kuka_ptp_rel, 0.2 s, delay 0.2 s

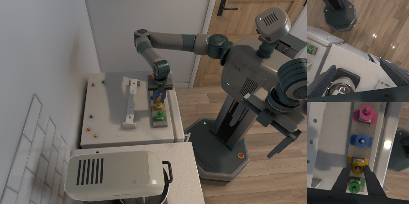R joints 79 57 -70 132 -88 102 -162, 453 -276 948, 0 0 -100, -83 56 0, 37. L joints 146 32 -114 79 -46 108 -135, 538 234 1351, 0 0 -100, 0 100 0, 128. Torso joints 664. Base. Camera 993 278 1940, -41 -45 -79, -77 64 3

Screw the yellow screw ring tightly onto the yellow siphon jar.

R: PTP_REL {A1 -0.48, A2 0.00, A3 -0.20, A4 -0.01, A5 -0.58, A6 -0.28, A7 -0.20}
R: GRIP(28.0)
